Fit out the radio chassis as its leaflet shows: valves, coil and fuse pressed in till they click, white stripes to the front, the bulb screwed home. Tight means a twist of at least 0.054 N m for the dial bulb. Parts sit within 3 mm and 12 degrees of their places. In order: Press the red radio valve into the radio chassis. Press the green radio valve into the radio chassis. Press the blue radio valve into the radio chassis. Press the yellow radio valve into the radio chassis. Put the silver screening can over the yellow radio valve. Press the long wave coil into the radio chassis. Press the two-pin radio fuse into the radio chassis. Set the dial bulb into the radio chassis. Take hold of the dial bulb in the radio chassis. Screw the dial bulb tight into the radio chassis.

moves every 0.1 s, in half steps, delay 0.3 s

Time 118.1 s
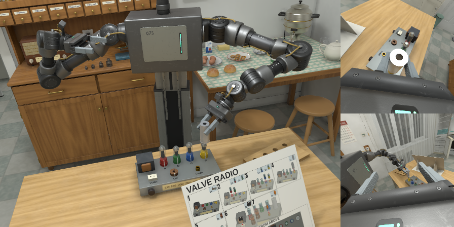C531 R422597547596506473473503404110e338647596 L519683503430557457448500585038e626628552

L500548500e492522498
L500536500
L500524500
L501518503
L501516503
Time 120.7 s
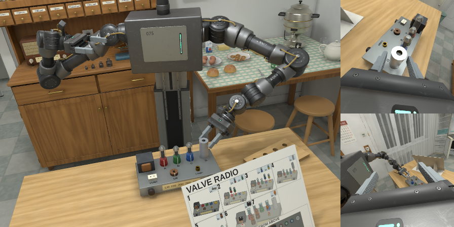C531 R422597547596506473473503404110e338647595 L525697506430557457447500585054e627634556

L611510467506502492490
L611516462506502492500e519466528
L612520465505502491500
L610524464505502489500
L609528466505502489500
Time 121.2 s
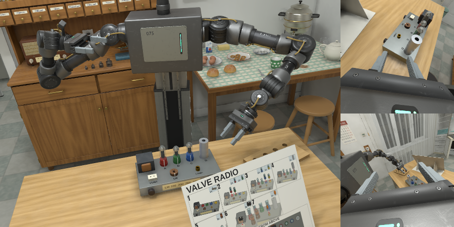C531 R422597547596506473473502404110e338647595 L549694502432562460449500586051e637624569

L609528463505500491500
L605530466505500491500
L591528470504500493500
L570524477503500495500
L545516487
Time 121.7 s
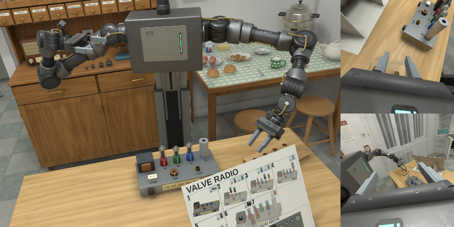C531 R422597547596506473473502404110e338647596 L575700494436568463450500586044e639620571

L527508491501500498500
hold
hold
L500502500
hold
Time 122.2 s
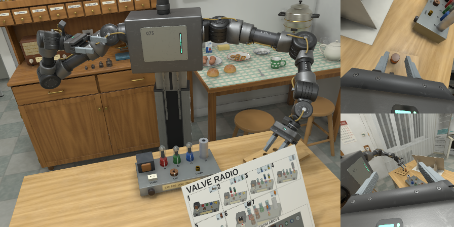C531 R422597547596506473473502404110e338647596 L588704490438570464450500587044e638621570

L500500500
hold
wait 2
L493510496
L488522492
L483536489
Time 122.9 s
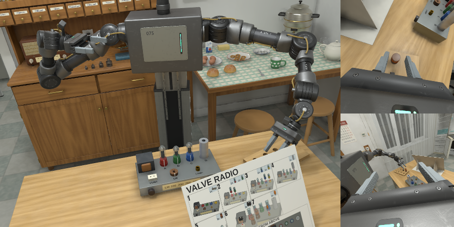C531 R422597547596506473473502404110e338647596 L588704490438570464450500587044e637621569

L485540490501500498500
L489536495
L495528497
L497520501
L498512499
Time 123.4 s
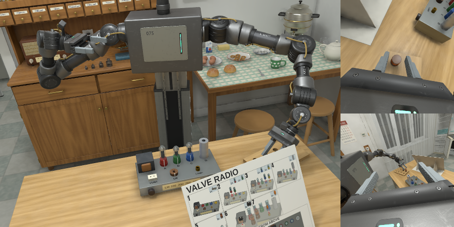C531 R422597547596506473473502404110e338647596 L586710488439571465450500587044e635624566

hold
hold
hold
L499500502500500500471
hold
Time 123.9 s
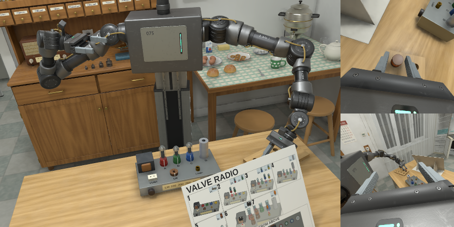C531 R422597547596507473473502404110e338647596 L585714487439571465450500587044e634627564

hold
hold
hold
hold
L500496500
L500490500
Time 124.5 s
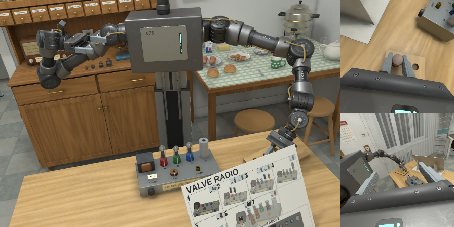C531 R422597547596506473473502404110e338647596 L585715487439571465450500587024e634627564

L500478500
L500464500
L502460501
L500468500
L500482500
hold
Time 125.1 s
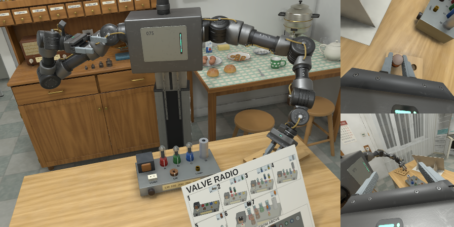C531 R422597547596506473473502404110e338647596 L585710487439571465450500587024e635625565

L500498500
hold
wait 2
L482496500
L462490499
L434482498500498500500e495494488
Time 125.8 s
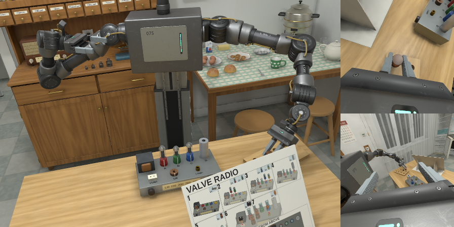C531 R422597547596506473473502404110e338647596 L585706487439571465450500587024e636623566

L416476497500496500500e491496482
L398472497500494500500e488496476
L386470498500494500500
L382470498500492500500
L383468496499492502500
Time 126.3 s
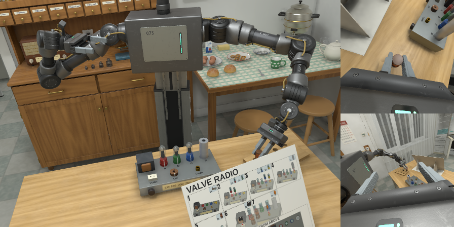C531 R422596547596506473473502404110e338647596 L572703487440571464448500586024e635622564

L383468496499490502500
L380468497500490500500
L380470497500490500500e446500430
L380472497500492500500e439500426
L381480495500492500500
